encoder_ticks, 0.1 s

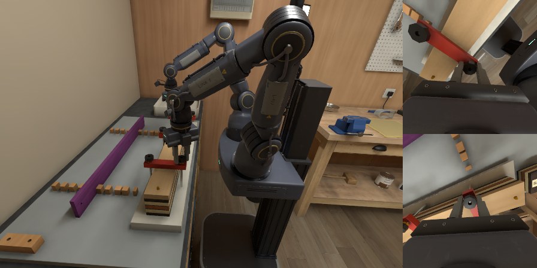R joints -16 23 -14 103 -17 57 31, 446 -221 187, 0 0 -100, -32 -95 0, 31. L joints 16 6 24 125 -27 55 -33, 331 219 188, 0 0 -100, -84 -54 0, 30. Torso joints 586. Base. Camera 254 778 590, 2 -88 -47, -100 -4 4
1871,2308,1884,3217,1851,2693,2395,31,2233,2119,2318,3469,1737,2679,1674,30,586,0,0,2048

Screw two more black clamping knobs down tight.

1816,2314,1815,3219,1882,2687,2706,1,2255,2120,2340,3468,1733,2682,1340,1,586,0,0,2048
